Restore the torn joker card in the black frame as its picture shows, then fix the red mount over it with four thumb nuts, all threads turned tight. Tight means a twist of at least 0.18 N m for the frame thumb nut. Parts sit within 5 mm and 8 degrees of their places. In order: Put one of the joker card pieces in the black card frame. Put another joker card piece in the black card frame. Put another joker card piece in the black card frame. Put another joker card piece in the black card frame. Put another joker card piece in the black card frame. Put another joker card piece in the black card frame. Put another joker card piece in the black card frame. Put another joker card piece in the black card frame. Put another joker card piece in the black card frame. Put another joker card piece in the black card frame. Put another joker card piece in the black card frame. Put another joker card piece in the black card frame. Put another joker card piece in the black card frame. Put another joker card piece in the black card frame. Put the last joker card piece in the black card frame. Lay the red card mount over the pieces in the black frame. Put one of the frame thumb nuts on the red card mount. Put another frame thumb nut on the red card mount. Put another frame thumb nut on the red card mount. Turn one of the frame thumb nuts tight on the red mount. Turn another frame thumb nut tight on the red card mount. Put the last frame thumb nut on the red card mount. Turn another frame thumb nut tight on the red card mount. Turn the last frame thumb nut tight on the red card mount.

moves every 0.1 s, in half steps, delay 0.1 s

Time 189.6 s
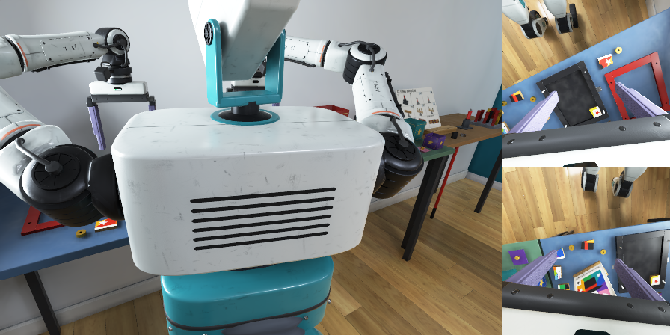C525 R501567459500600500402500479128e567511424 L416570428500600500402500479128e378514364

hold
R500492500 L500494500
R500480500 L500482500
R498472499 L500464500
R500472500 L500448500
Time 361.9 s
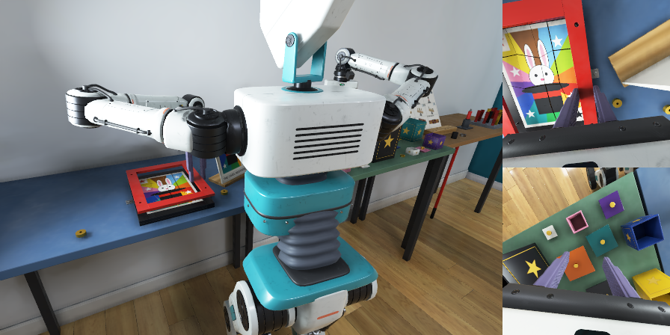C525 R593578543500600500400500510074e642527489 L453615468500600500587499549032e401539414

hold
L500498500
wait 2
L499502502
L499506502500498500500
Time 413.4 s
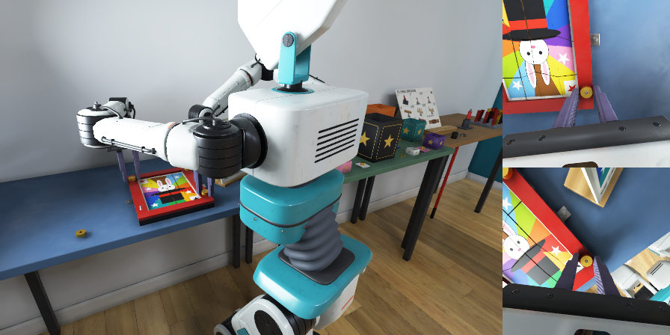C525 R463619451500600500597500474033e513517495 L391619473500600500421500438033e413547401

R500502500500396500500 L500502500500396500500
R500500500500396500500 L500502500500396500500
R500500500500396500500 L500500500500396500500
R500500500500396500500 L500500500500396500500
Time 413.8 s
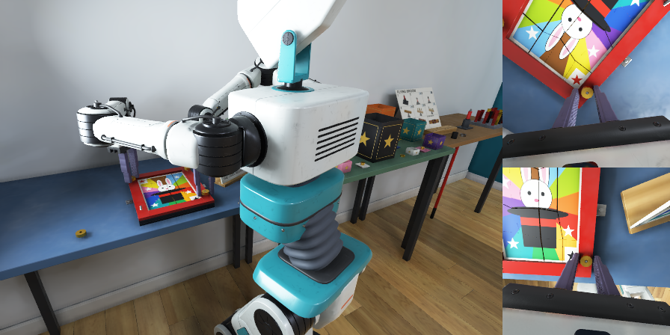C525 R463619451500600500587500550033e513523499 L392619473500600500487500401033e413547401

R500498500498396501500 L500500500500396500500
R501500502498396501500 L500500500500396500500
R500500500500396500500 L500500500502396499500
R500502500500396500500e498512501 L500500500502396499500e498492497
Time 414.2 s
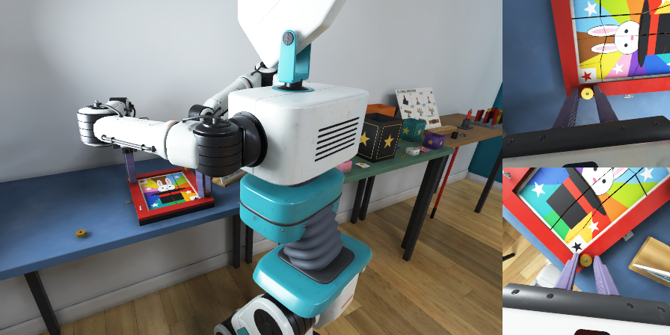C525 R463619451500600500526500597033e513527502 L392619473500600500561500421033e413547402

R499500498500398500500 L499500498500396500500
R500500500500398500500 L500498500500396500500
R500500500500396500500 L500500500500396500500
R500500500500396500500 L500500500500396500500
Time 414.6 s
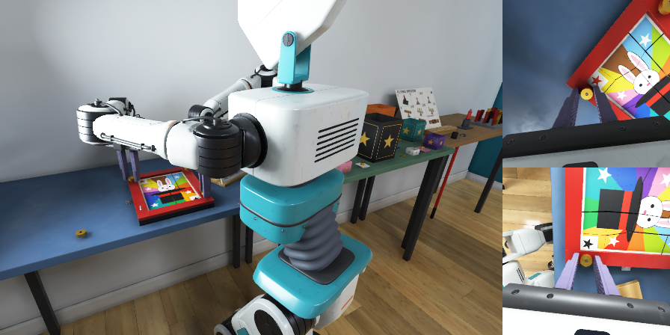C525 R463619451500600500450500587033e513530502 L392619473500600500599500488033e413546401

R500500500500412500479 L500500500500414500479
R500500500500452500500 L500500500500454500500
R500500500 L500500500500486500500
hold
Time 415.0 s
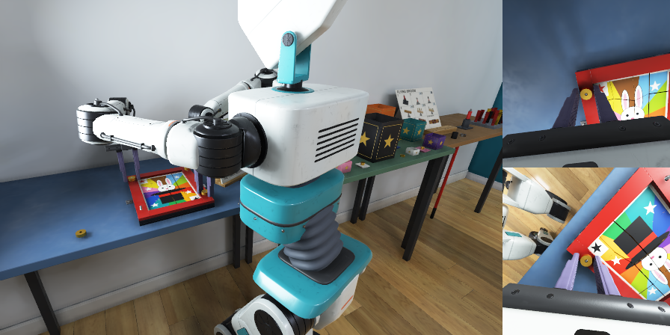C525 R463619451500600500410500543033e513533503 L391619473500600500589500545024e413546401

hold
hold
R500500500500516500500 L502500499500516500500
R500500500500552500500 L502500499500556500500
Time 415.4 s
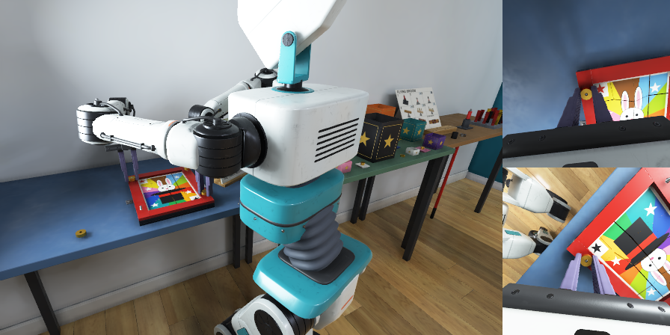C525 R463619451500600500410500544023e513533503 L391619473500600500589500545023e413546401

R500500500500582500500 L502500499500590500500
R500500500500594500500 L500500500500604500500
R500500500500596500500 L500500500500604500500
R500500500500596500500 L500500500500604500500
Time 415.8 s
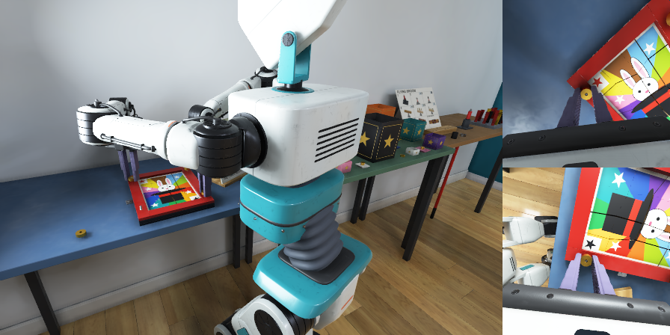C525 R463619451500600500452500588023e513531503 L392619473500600500598500480023e413546401

R500500500500596500500 L498500501500604500500
R500500500500596500500e501480493 L498500501500604500500
R500500500500596500500 L498500501500604500500
R500500500500596500500 L497500502500602500500
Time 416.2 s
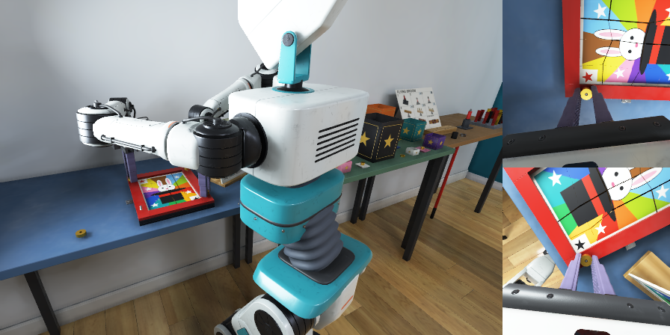C525 R463619451500600500522500598023e513528502 L392619473500600500555500417023e413547401

R500500500500596500500 L497500502500602500500
R500502500500596500500 L497500502500604500500
R500502500500588500500 L495500503501596502500
R500502500500568500500 L496500505501574502500
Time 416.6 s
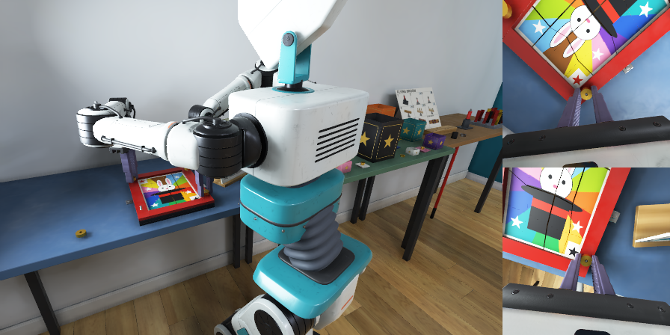C525 R463619451500600500581500559023e513525500 L392619473501600499482500402023e413547401

R500500500500554500500 L496500505501554502500
R498500501500550500500 L496500505503548501500
R498500501500542500500 L496500505503540501500
R499500503500524500500 L497500506501524502500
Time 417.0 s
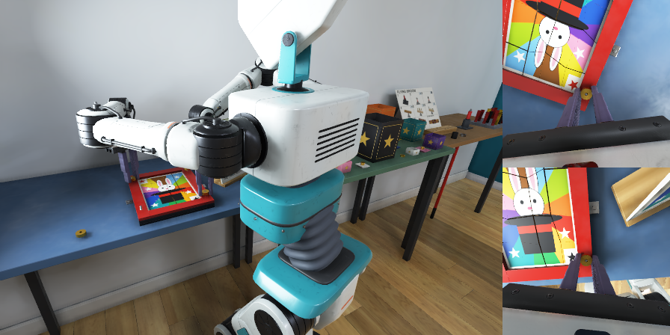C525 R463619451500600500597500524024e513522499 L392619472501600500445500417024e413548401

L499500505
hold
hold
L500500500500500500500
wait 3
